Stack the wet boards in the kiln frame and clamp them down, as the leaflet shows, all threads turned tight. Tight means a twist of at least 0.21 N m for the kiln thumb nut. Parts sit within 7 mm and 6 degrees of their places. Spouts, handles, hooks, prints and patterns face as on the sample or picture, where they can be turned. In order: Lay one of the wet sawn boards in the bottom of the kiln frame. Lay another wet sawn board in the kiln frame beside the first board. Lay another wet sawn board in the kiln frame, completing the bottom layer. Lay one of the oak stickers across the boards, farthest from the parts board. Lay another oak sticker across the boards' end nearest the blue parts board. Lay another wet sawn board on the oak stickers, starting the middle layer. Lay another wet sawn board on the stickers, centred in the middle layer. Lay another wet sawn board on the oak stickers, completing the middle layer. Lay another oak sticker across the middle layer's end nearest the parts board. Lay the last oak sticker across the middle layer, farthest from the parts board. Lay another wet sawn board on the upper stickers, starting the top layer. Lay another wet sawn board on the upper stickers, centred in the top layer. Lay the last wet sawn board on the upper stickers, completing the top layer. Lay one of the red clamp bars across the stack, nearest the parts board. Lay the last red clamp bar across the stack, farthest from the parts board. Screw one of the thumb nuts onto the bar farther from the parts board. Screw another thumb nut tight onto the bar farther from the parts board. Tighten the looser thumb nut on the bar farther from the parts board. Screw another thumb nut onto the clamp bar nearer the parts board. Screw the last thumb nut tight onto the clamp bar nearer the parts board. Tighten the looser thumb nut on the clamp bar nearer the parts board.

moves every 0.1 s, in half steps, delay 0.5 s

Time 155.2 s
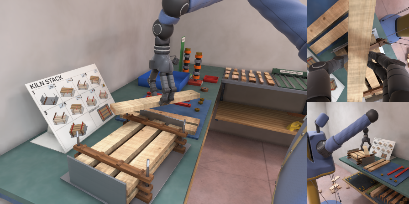C523 R508572436501600500558500419052t500462676i515537678m485537678e594454496

R492502414497472500500e454498458
R494500434497480500500e465500469
R496498459498488501500e480502483
R499498480498494501500e492504494
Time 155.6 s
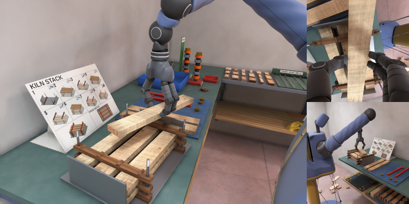C523 R506574413501600500578499437052t500462676i515537678m485537678e581452484

R501498492
hold
hold
hold
